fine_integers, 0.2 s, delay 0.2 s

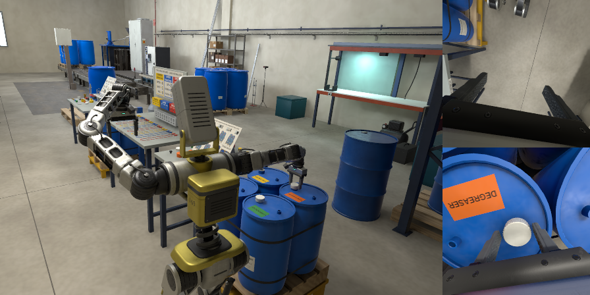R 194 -754 30, 0 0 -100, 100 3 0, 62. L 470 168 386, 0 0 -100, 0 100 0, 110. Base. Camera -914 551 804, 78 -53 -32, -55 -83 4
19409,-75418,3038,21818,22581,-26,6245,46999,16848,38580,-1,31398,10,11000,0,0,0

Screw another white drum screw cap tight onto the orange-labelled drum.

19393,-75417,3072,18038,25725,61,2245,47001,16853,38576,0,31393,13,11000,-6,6,-3
